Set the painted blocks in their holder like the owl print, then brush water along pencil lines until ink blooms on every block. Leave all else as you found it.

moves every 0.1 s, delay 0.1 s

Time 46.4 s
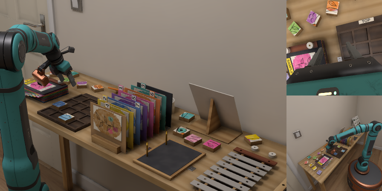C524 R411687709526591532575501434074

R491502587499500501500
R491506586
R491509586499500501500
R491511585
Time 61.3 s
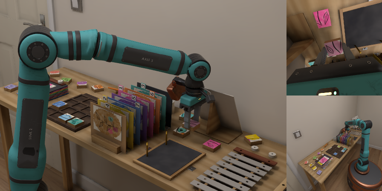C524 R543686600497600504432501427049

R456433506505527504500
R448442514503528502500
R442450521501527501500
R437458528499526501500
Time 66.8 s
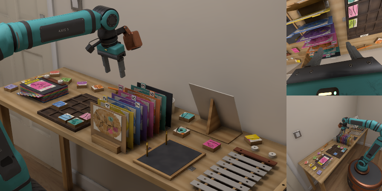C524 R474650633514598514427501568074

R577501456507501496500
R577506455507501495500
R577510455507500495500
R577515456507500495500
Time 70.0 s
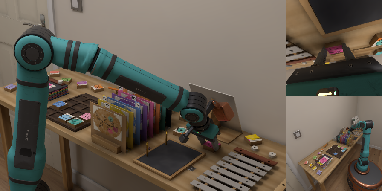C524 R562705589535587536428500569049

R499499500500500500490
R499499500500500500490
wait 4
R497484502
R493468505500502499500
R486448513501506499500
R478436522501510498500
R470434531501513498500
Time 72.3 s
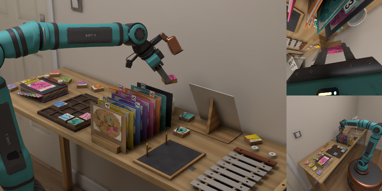C524 R520656639556582513477500597049

R440502556501518500500
R438508553501518500500
R436513549500519501500
R434519546500519502500
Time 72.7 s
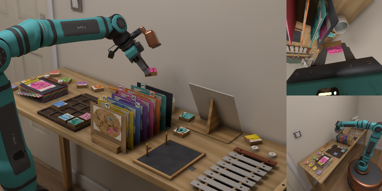C524 R501655658558581502497500600049

R433522543500519503500
R432526541500519503500
R432529539500519503500
R431531537500519503500
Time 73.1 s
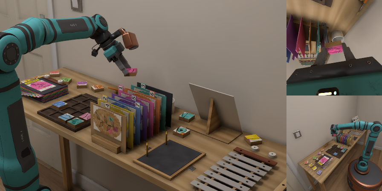C524 R480662672556582490518499598049

R431533536500519504500
R431534535501519504500
R431536534501519504500
R431538533501519504500
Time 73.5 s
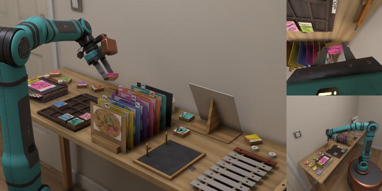C524 R458672685552583480538499593049

R432541532501519504500
R435545531501519504500
R440548528501517504500
R454547521501514504500
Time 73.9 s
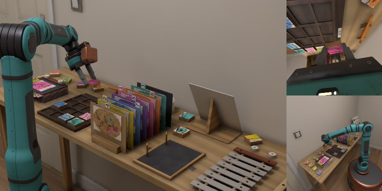C524 R436684696544585471556499583049

R468542514501510503500
R483529507
R493516502
hold
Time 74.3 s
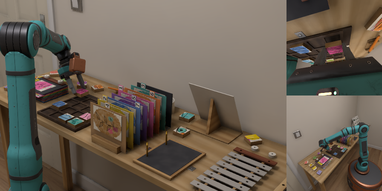C524 R424698702538586467566499575049

R500501499500500501500
hold
hold
R500502499
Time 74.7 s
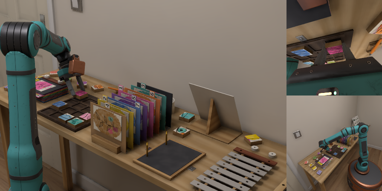C524 R423700702537587467567500574049

R500504500
R500508500
R500509500
R501507499
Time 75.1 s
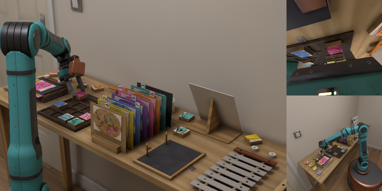C524 R423701702537587466567500574049

R500504499500500501511
hold
hold
hold
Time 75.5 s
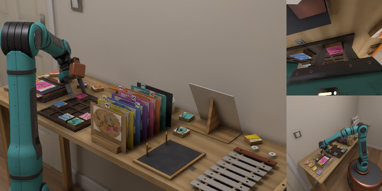C524 R423703703537587466567501574060

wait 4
R501498498
hold
hold
hold
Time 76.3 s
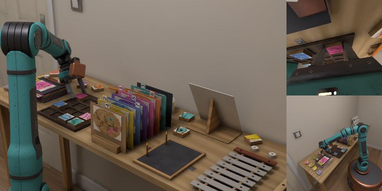C524 R423703702537587466567501574060

hold
R500492499
R501484499
R503477503501501501500
R507476510503503503500
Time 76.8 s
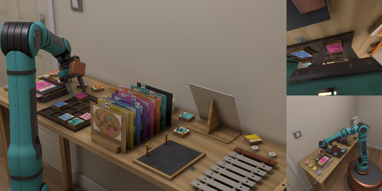C524 R423701702537587466567501574060

R515484523507508507500
R521494535512512511514
R527501544518517515500
R530503549522520518500
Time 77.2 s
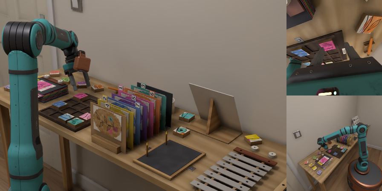C524 R428696710526592471573501568074

R532502551524521518500
R533502551524520515500
R528505543519515511500
R521509531513510507500
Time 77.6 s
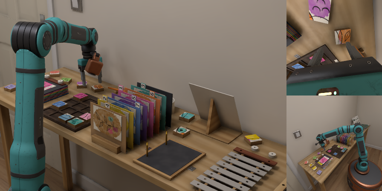C524 R438698727504600492587501550074

R512507518
hold
hold
hold
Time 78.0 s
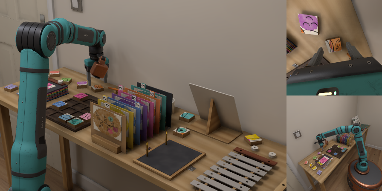C524 R442700733499600500590501545074

R500499499
hold
R500503498
R499510496500501499500
R499515495500502499500
R499515496
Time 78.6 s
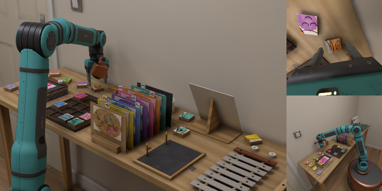C524 R442701733500600500590500544074

R500510498
R500506499
R500502498500500500460
R500500498500500500460
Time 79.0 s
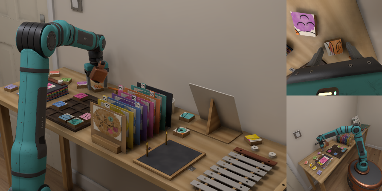C524 R442706732500600500590500543074

R500499499500500500460
R500498499500500500460
R500499499500500500490
R500498499501500500490
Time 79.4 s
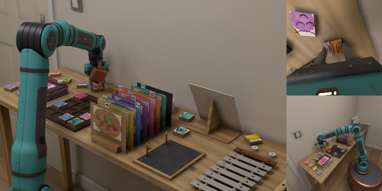C524 R442706732500600500590500543049

R500498499501500500490
hold
R500499499
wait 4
R498491495500495500500
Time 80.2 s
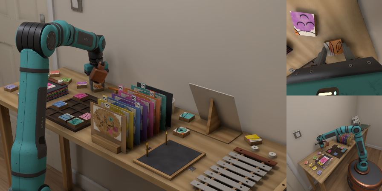C524 R442706732500600500590500543049

R494483489500489500500
R488477479500478500500
R483476471500468500500
R479479466500460500500
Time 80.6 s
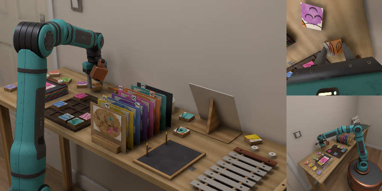C524 R440702728500600500583500556049

R478483464500456500500
R478487464500453500500
R479490465500452500500
R479492465500452500500
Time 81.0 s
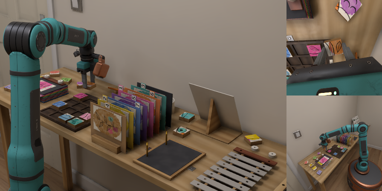C524 R433696717500600500546500589049

R479494465500452500500
R479495465500452500500
R479496465500452500500
R478498464500452500500
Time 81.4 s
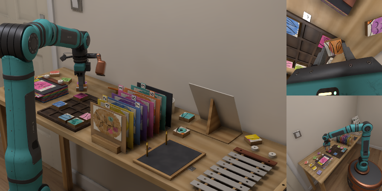C524 R426695706500600500494500600049

R478499463500453500500
R478502463500455500500
R480506465500460500500
R484513473500469501500
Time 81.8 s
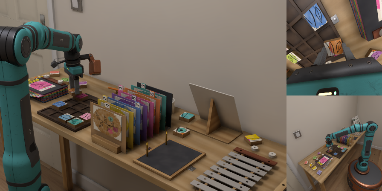C524 R419695695500600500444500583049

R489517481500479501500
R494514490
R497508494500495500500
hold
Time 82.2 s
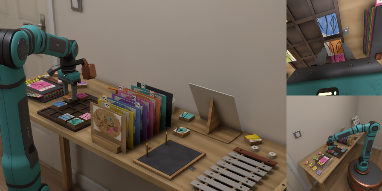C524 R415700689499600500427500568049

hold
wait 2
R500502500
R500504500
R500508500
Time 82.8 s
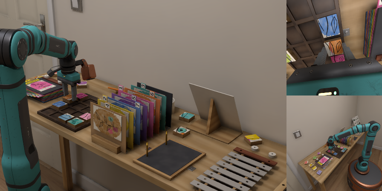C524 R415701689500600500426500567049

R500509500
R500507500
R500504499500499500511
hold
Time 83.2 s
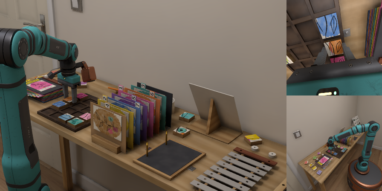C524 R415704689500600500426500567049

R500499499
hold
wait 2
R500492499
R500484500500501500500
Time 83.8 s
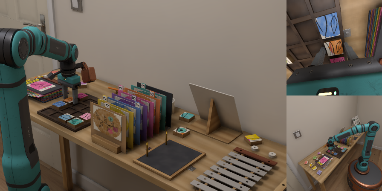C524 R415704689500600500425500567060

R501475506500503500500
R502472515500506500500
R504475533500512500500
R506480550500518500514
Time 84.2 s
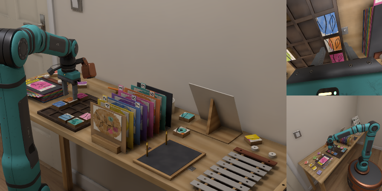C524 R415698691500600500427500569060

R507486564500524500500
R508492571500528500500
R508497574500531500500
R508502574500531500500
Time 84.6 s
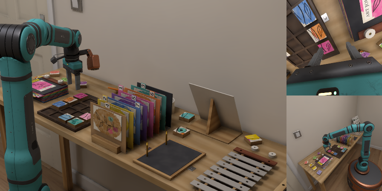C524 R417693709500600500445500584074

R507507573500530500500
R507512570500527500500
R506517556501521500500
R504520540501515500500
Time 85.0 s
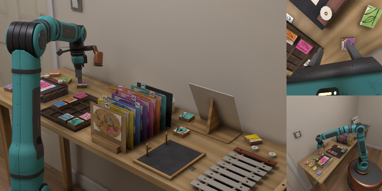C524 R420695733500600499477501597074

R502515522
hold
hold
hold
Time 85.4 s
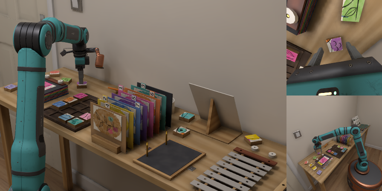C524 R421700744500600499489500599074

hold
R501506499
R502512499500501500500
R502515499
R501513499
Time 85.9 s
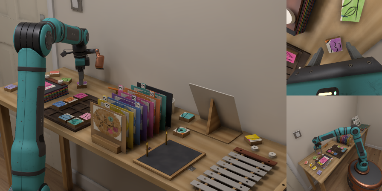C524 R421702744500600500490500599074

hold
R500504499500500500460
R500501499500500500460
R500500499501500500460
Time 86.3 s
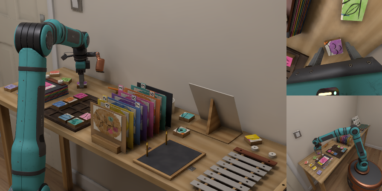C524 R421706744500600500490500600059

R500499499501500500490
R500499499500500500490
R500499499500500500490
hold
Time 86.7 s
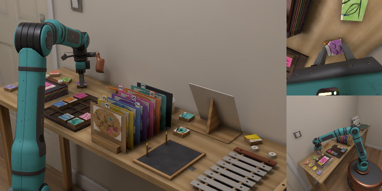C524 R421706744500600500490500600049

hold
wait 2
R501491491500495500500
R501483482500488500500
R502476467500476500500
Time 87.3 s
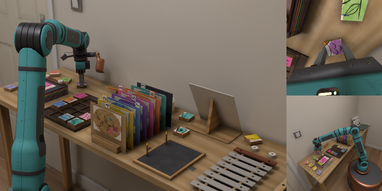C524 R421706744500600500489500599049

R501475455501466500500
R501479447500459500500
R500483444500455499500
R499487444500453499500
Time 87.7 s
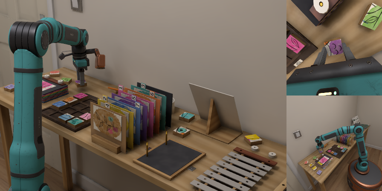C524 R421699732500600500458500591049

R498490445500452500500
R497492445500451500500
R497493446500451500500
R496495446500450500500
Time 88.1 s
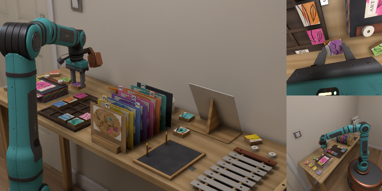C524 R421695714500600500418500557049

R495496447500450500500
R495497447500450500500
R494498446500451500500
R494499445500451500500
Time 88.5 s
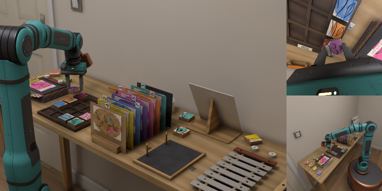C524 R419694697500600500400500504049

R494500444499452500500
R495503444499454500500
R495507446499458500500
R496513456500467500500
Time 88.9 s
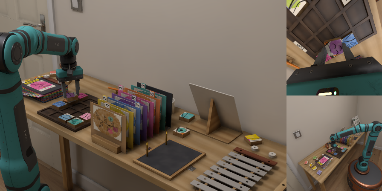C524 R418695679500600500412500452049

R497518468500477500500
R498515482500487500500
hold
hold
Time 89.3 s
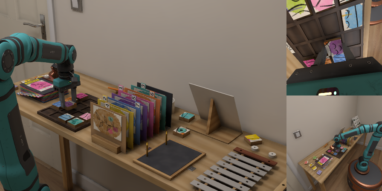C524 R417700667500600500432500427049

hold
hold
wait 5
R499502500
R499505500499499501500
